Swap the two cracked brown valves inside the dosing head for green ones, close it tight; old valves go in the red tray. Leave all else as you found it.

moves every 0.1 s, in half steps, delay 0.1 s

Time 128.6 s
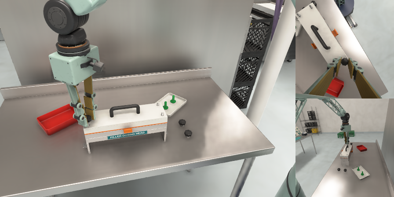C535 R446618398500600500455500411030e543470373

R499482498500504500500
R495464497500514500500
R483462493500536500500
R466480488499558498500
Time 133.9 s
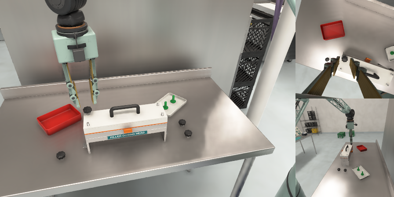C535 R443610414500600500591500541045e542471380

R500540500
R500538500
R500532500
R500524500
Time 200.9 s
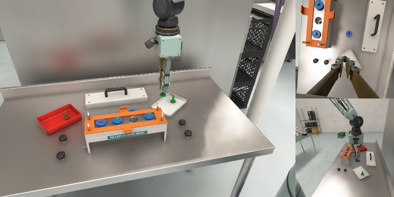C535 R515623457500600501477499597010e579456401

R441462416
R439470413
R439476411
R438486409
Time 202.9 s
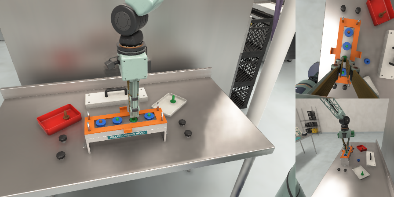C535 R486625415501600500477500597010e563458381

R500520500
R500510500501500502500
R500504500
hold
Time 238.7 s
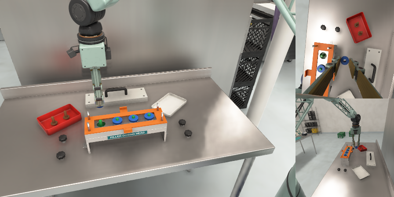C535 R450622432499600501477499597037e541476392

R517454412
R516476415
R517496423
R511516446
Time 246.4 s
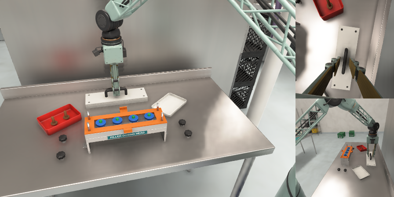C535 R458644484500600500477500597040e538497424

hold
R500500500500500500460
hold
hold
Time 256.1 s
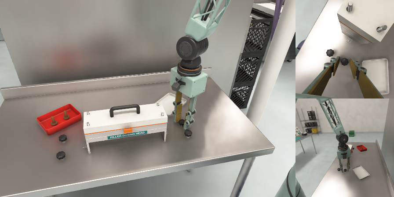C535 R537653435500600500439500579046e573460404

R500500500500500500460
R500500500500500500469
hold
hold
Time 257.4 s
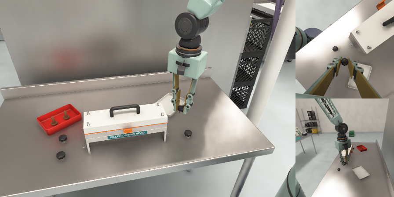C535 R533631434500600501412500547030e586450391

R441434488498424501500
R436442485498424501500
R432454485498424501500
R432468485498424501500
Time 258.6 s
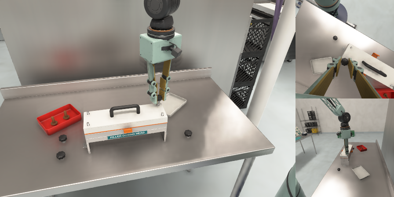C535 R509616429500600500418500443030e581450384

R502506499
R502512499
R500516500
R500514500
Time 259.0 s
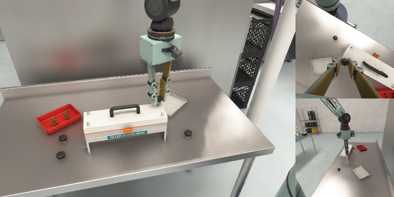C535 R509618429500600500418500443030e580450384

R500510500
hold
hold
R500504500500532500500
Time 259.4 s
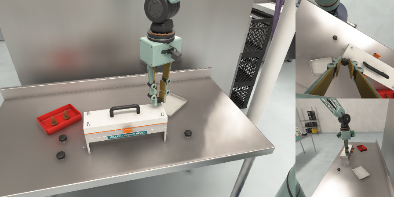C535 R509619429500600500418500443030e579451385

R500504500500566500500
R500504500500580500500
R500504500500582500500
R500504500500580500500
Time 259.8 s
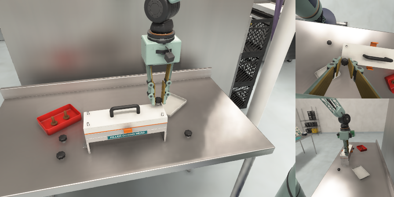C535 R509619429500600500401500485030e579451385

R500504500500580500500
R500504500500582500500
R500504500500582500500
R500504500500582500500
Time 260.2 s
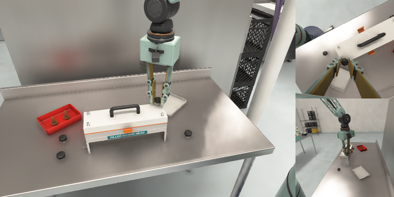C535 R509619429500600500410500543030e579451385

R500504500500582500500
R500504500500580500500
R500504500500580500500
R500504500500582500500
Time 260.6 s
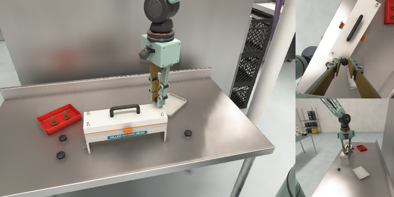C535 R509619429500600500449500586030e579451385

R500504500500582500500
R500504500500582500500
R500504500500580500500
R500504500500582500500
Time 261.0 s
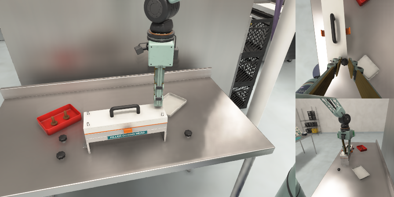C535 R509619429500600500507500600030e579451385

R500504500500582500500
R500504500500580500500
R500504500500580500500
R500504500500582500500
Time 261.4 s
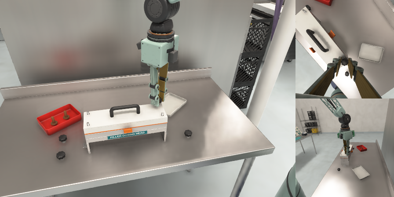C535 R509619429500600500561500579030e579451385

R500504500500582500500
R500504500500582500500
R500504500500582500500
R500504500500582500500
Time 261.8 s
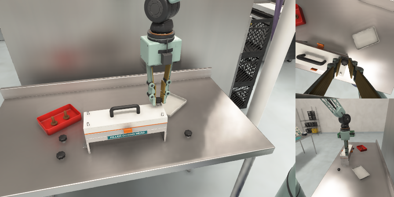C535 R509619429500600500595500530030e579451385

R500504500500580500500
R500504500500580500500
R500504500500582500500
R500504500500582500500
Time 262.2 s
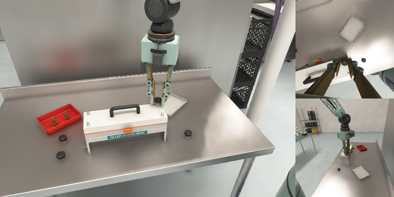C535 R509619429500600500596500472030e579451385

R500504500500582500500
R500504500500582500500
R500504500500580500500
R500504500500580500500
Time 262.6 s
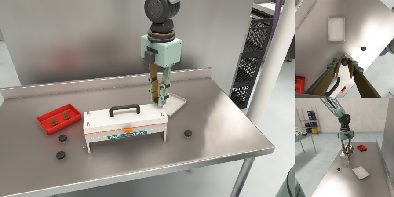C535 R509619429500600500563500423030e579451385

R500504500500582500500
R500504500500582500500
R500504500500580500500
R500504500500582500500
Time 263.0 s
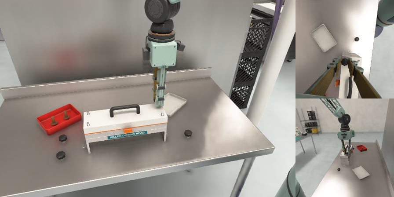C535 R509619429500600500510500400030e579451385

R500504500500576500500
R500504500500550500500
hold
hold
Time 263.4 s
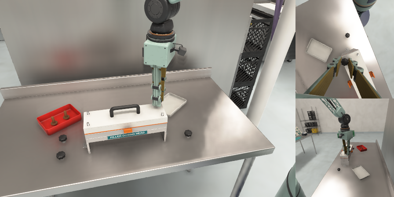C535 R509619429500600500466500406030e579451385

hold
R500502500500466500510
R498500501500434500508
R498500501500420500500
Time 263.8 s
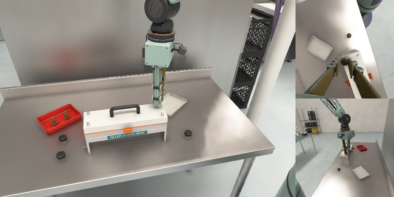C535 R509619429500600500482500402031e579451385

R500500500500418500500
R500500500500418500500
R500500500500418500500
R500500500500418500500
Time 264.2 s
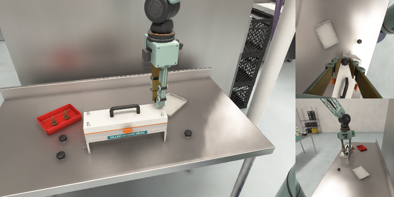C535 R509619429500600500541500409038e579451385

R500500500500418500500
R500500500500420500500
R500500500500420500500
R500500500500420500500
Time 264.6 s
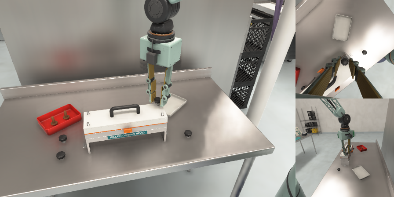C535 R509619429500600500586500449038e579451385

R500500500500418500500
R500500500500418500500
R500500500500418500500
R500500500500418500500
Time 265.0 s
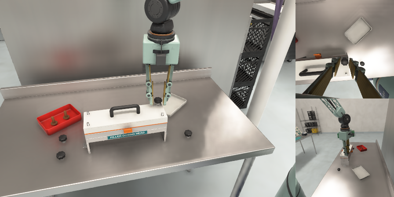C535 R509619429500600500600500507038e579451385

R500500500500420500500
R500500500500420500500
R500500500500418500500
R500500500500418500500
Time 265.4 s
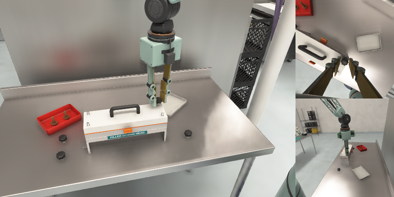C535 R509619429500600500578500563038e579451385

R500500500502420499500
R500500500502420499500
R500500500500420500500
R500500500500418500500
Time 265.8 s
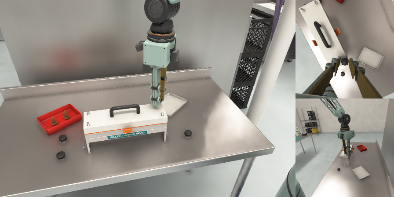C535 R509619429500600500528500596038e579451385

R500500500500418500500
R500500500500420500500
R501500502500420500500
R500500500500420500500
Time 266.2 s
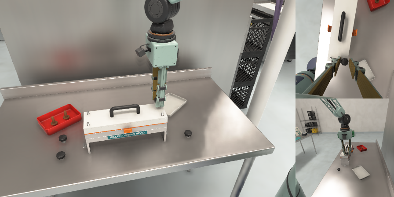C535 R509619429500600500469500595038e579451385

R500500500500420500500
R500500500500418500500
R500500500500418500500
R500500500500418500500
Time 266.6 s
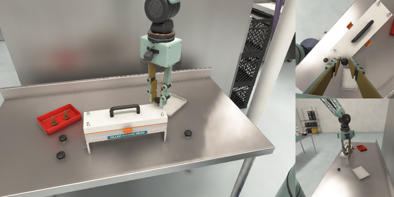C535 R509619429500600500420500560038e579451385

R500500500500420500500
R500500500500420500500
R500500500500418500500
R500500500500418500500
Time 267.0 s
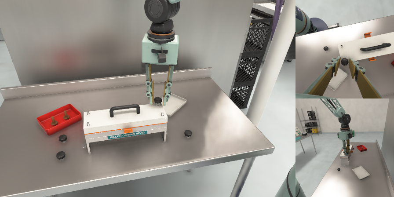C535 R509619429500600500400500504038e579451385

R500500500500430500462
R500500500500486500500
R500500500500546500500
R500500500500578500500
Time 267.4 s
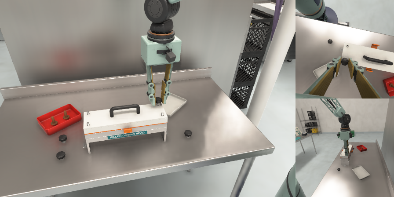C535 R509619429500600500403500476031e579451385

R500500500500584500500
R500500500500582500500
R500500500500582500500
R500500500500582500500
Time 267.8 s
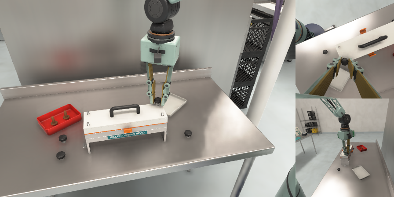C535 R509619429500600500407500537030e579451385

R500500500500580500500
R500500500500580500500
R500500500500582500500
R500500500500582500500
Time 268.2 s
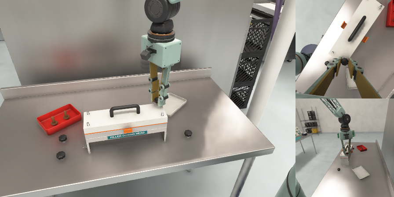C535 R509619429500600500444500583030e579451385

R500500500500580500500
R500500500500582500500
R500500500500582500500
R500500500500580500500
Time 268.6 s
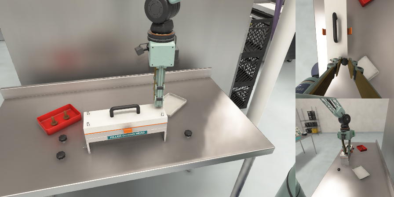C535 R509619429500600500502500600030e579451385

R500500500500582500500
R500500500500582500500
R500500500500582500500
R500500500500580500500
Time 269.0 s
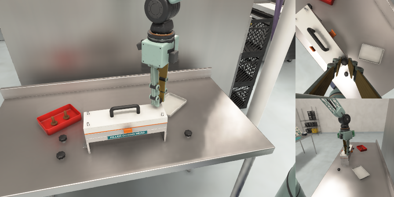C535 R509619429500600500558500581030e579451385

R500500500500580500500
R500500500500582500500
R500500500500582500500
R500500500500582500500
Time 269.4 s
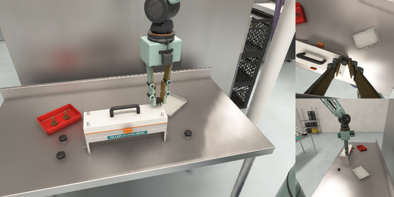C535 R509619429500600500594500533030e579451385

R500500500500580500500
R500500500500580500500
R500500500500582500500
R500500500500582500500
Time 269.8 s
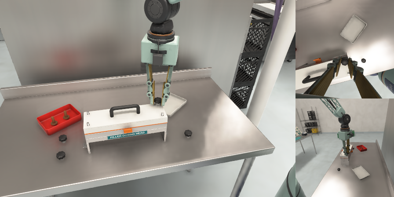C535 R509619429500600500597500474030e579451385

R500500500500582500500
R500500500500582500500
R500500500500580500500
R500500500500580500500
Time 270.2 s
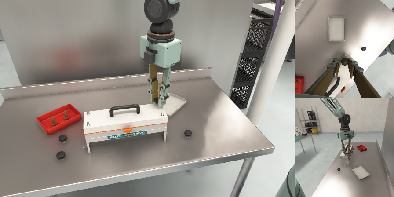C535 R509619429500600500564500423030e579451385

R500500500500582500500
R500500500500582500500
R500500500500582500500
R500500500500580500500
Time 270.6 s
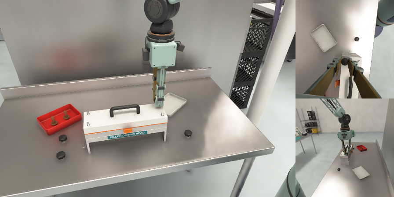C535 R509619429500600500509500400030e579451385

R500500500500576500500
R500500500500548500500
hold
hold
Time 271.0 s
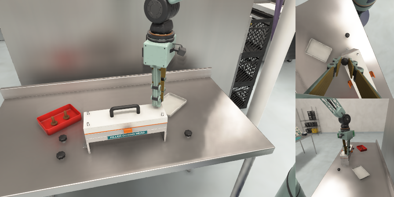C535 R509620429500600500466500406030e579451385

hold
R500500500500466500510
R500500500500434500508
R500500500500420500500
